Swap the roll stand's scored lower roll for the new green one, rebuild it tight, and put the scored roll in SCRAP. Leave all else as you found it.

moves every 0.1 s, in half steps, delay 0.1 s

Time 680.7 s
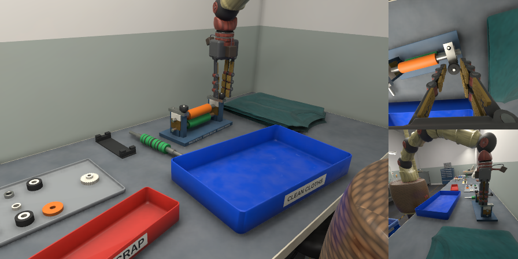C523 R524575513500600500581500558037e558469420

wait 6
R501496496
hold
hold
hold
R501470496
R497448492500496500508
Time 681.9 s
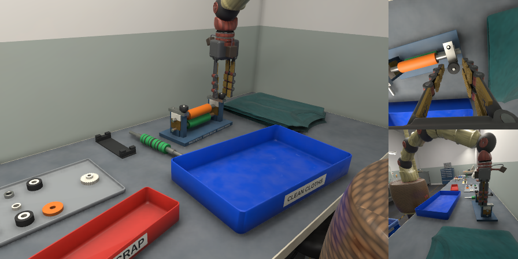C523 R524576513500600500581500558043e558468420

R488438485503478501500
R476454470500456500500
R462472459500432500500
R449486453499414498500
R446496449499406498500
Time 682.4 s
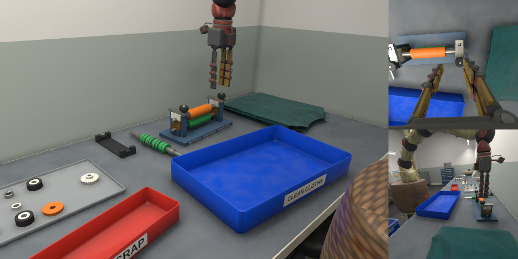C523 R520565508500600500562500578050e557460415

R447496447500404500500
R449496446500404500500
R449494446500404500500
R447496449500404500500
R447498447498404501500
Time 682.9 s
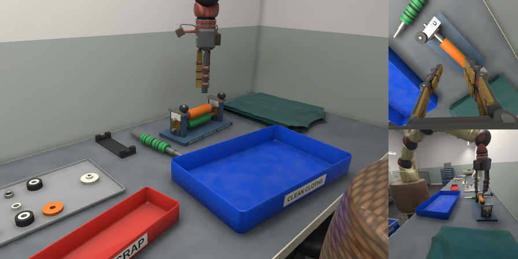C523 R507565496500600501483499599051e550454408

R447498447498404501500
R447494449500404500500
R447494449500404500500
R449498448500406500500
R447496449500406500500
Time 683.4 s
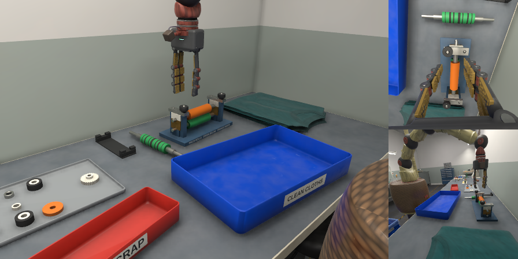C523 R493565483500600500415500553051e544450402

R449496448500404500500
R449496448498404501500
R450498450498404501500
R451500454500404500500
R457508456500408500500
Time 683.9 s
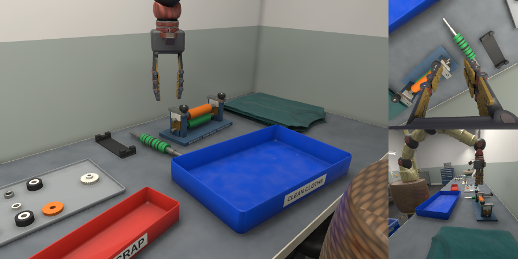C523 R479565470500600500404500472051e537448395

R465524462500428500500
R475546471498452501500
R486578484498476501500
R496596495501492502500
R504590499
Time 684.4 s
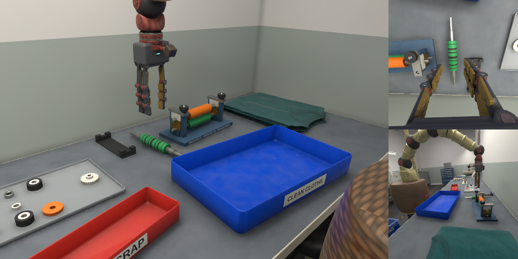C523 R470574462501600500433500426051e531453393

R504560501
R504526499
R504508499
hold
hold
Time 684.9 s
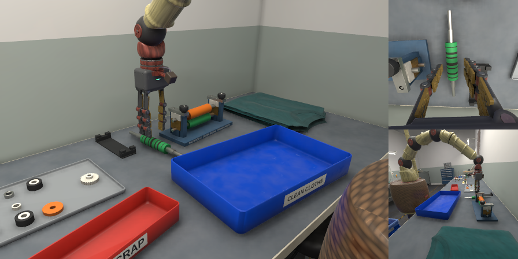C523 R470589462500600500433500425051e529460396

hold
hold
R504496501
R505496502
hold
hold
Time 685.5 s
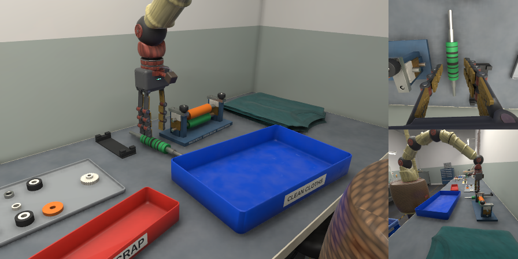C523 R471589462500600500433500425051e529461396

hold
R504510499
R504524501
R506538500
R504542501
R504538499
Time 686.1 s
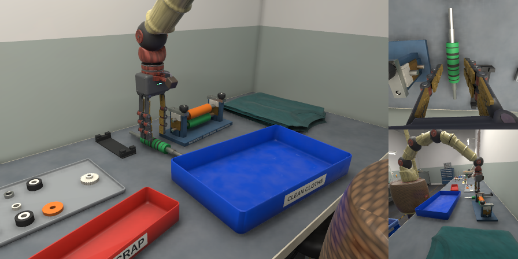C523 R471595462500600500433500425051e528465398

R502530499500500500470
R502516499
hold
R502496499
hold
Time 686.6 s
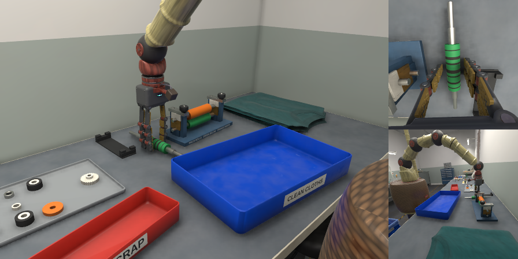C523 R471601463500600500433500425051e527468399

R504498499
hold
hold
hold
hold
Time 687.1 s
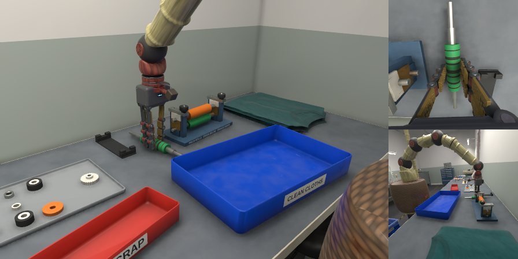C523 R471601462500600500433500425031e527468399

R504472499
R502448499
R501418502
R502408499
R502404499
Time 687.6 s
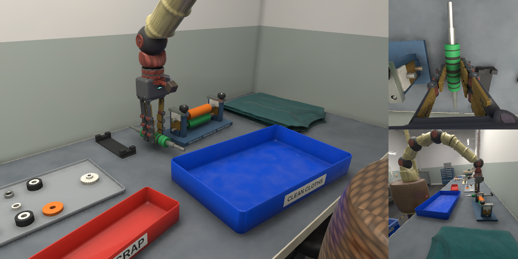C523 R471594462500600500433500425030e528463397

R500408500
R501410502
R503414497
R501426478500508500500
R498444454500518500500
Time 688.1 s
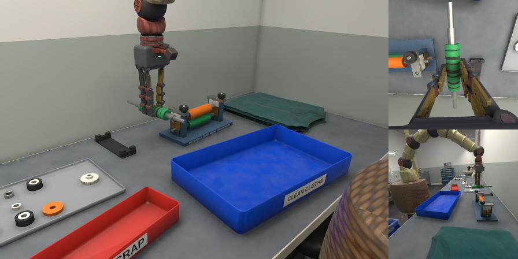C523 R471572462500600500433500425030e532451393

R496468418500532500500
R493484392498542501500
R491494374498548501500
R490494372498550501500
R491494374497552499500
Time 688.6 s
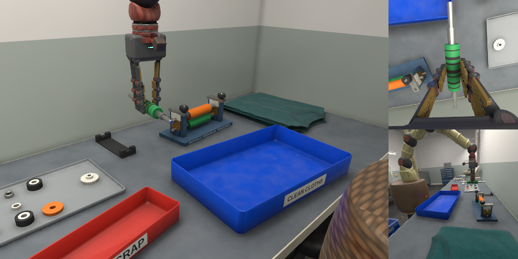C523 R469565441500600501415500448030e534438379

R493494375497552499500
R491494376498550501500
R492494373498550501500
R492494373498550501500
R492494373498550501500
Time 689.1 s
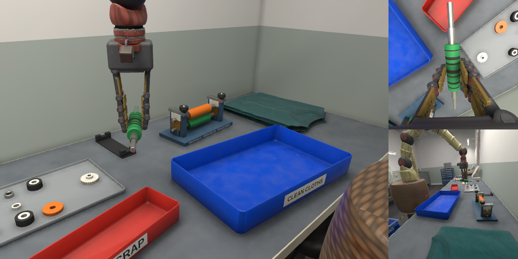C523 R466565406500600501400500495030e535428359

R491494374498550501500
R491494374498552501500
R491494374498552501500
R491496376498550501500
R493506386498546501500
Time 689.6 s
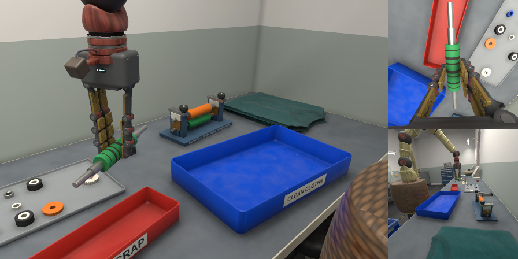C523 R464565377500600501406500535030e535424347

R493524405498542501500
R497558437497528499500
R499584468
R501584491
R503562501
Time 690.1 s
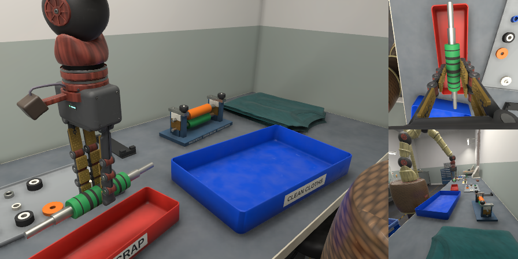C523 R462576356501600500420501560030e529428339

R503528501
hold
hold
R503494501
hold
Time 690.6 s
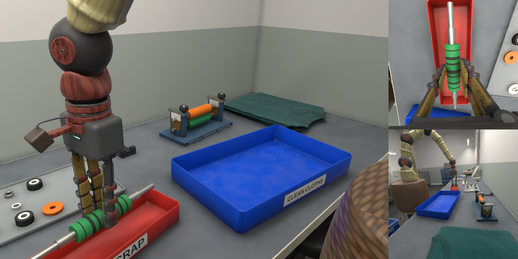C523 R462585356500600500420500560030e525432340

hold
R505516502501500502500
R509540501
R511560500
R504560501
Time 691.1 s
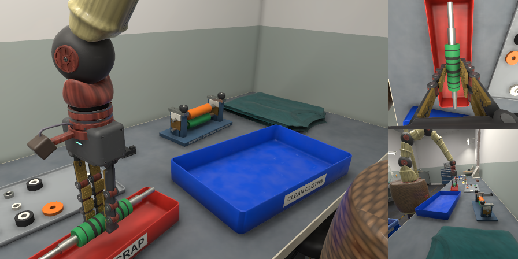C523 R463589356500600500420500560030e523435341

R504546501
R502526499
R502506499
R504498499
hold
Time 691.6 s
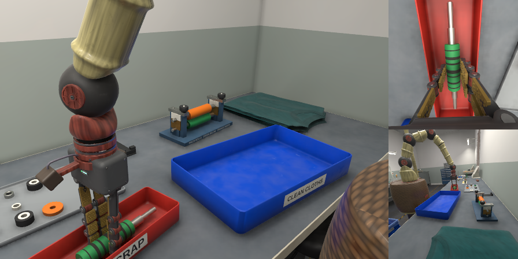C523 R463600356500600500420500560031e518442343

hold
hold
R503500501498500501510
R503498501
hold
hold
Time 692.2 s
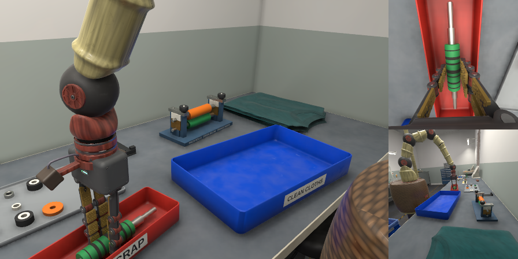C523 R463600356500600500420500560030e518442343

hold
hold
hold
hold
hold
